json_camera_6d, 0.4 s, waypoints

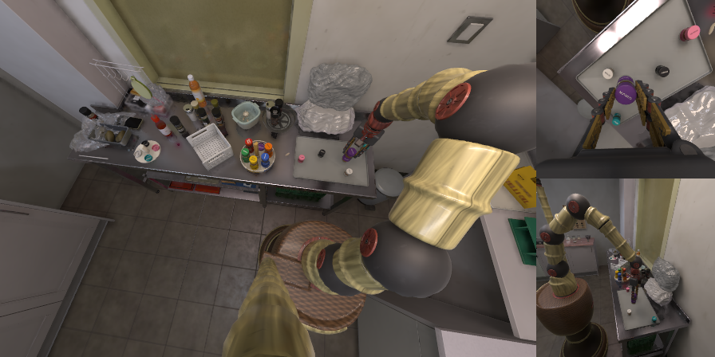R 402 -129 855, 1 36 93, -75 -61 24, 40. Base. Camera 928, 0 -36 -93
{"arm": {"position": [0.402, -0.129, 0.855], "rotation": [-0.661, 0.701, -0.266, -0.750, -0.615, 0.244], "gripper": 0.040}, "base": [0.000, 0.000, 0.000]}

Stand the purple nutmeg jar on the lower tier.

{"arm": {"position": [0.260, -0.174, 0.845], "rotation": [-0.809, 0.549, -0.210, -0.588, -0.755, 0.291], "gripper": 0.034}, "base": [0.000, 0.000, 0.000]}
